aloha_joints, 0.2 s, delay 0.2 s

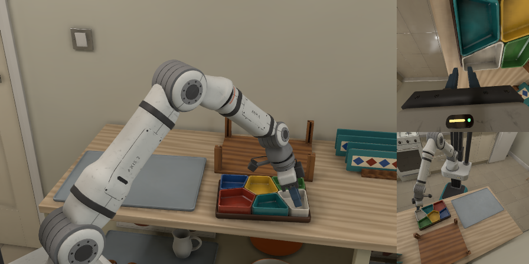R joints 7 40 91 -25 35 62, 698 -130 79, 23 -27 -93, 76 65 0, 22. Torso joints 435. Camera -283 -778 888, 60 66 -46, 73 -68 -1
[0.117, 0.705, 1.594, -0.440, 0.613, 1.076, 0.20, 0.435]

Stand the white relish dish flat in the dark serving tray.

[0.109, 0.485, 1.732, -0.398, 0.691, 1.030, 0.20, 0.435]
